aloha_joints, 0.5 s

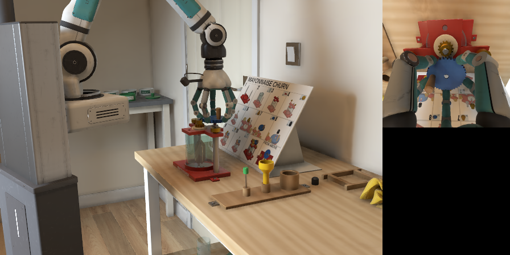R joints 31 12 126 -1 42 -45, 412 -216 1022, 0 -1 -100, 97 25 0, 73, tips 0 -44 146, 42 -14 146, 27 36 146, -26 36 146, -42 -13 146. Torso joints 746. Base. Camera -539 -1160 1285, 65 73 -22, 74 -67 -3
[0.548, 0.214, 2.200, -0.010, 0.725, -0.792, 0.46, 0.000, -0.044, 0.146, 0.042, -0.014, 0.146, 0.027, 0.036, 0.146, -0.026, 0.036, 0.146, -0.042, -0.013, 0.146, 0.746, 0.000, 0.000, 0.000]

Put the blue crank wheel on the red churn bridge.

[0.548, 0.237, 2.204, -0.010, 0.697, -0.792, 0.37, 0.000, -0.028, 0.141, 0.022, -0.008, 0.140, 0.012, 0.018, 0.139, -0.011, 0.017, 0.138, -0.022, -0.006, 0.139, 0.746, 0.000, 0.000, 0.000]
